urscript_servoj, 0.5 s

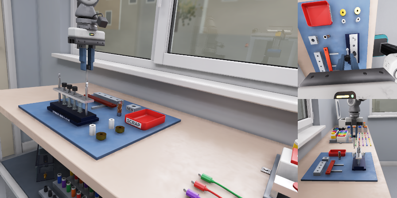R joints 33 17 100 0 63 -122, 479 -273 197, 1 0 -100, -100 2 -1, 17. Torso joints 429. Base. Camera 68 -847 284, 78 57 -26, 61 -79 10
servoj([0.5802, 0.2883, 1.7461, 0.0075, 1.0966, -2.1365])
rq_move(216)
set_torso([0.429])
set_base([0.000, 0.000, 0.0000])

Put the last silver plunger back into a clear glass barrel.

servoj([0.6292, 0.2366, 1.7923, 0.0034, 1.1074, -2.1844])
rq_move(230)
set_base([0.000, 0.000, 0.0001])
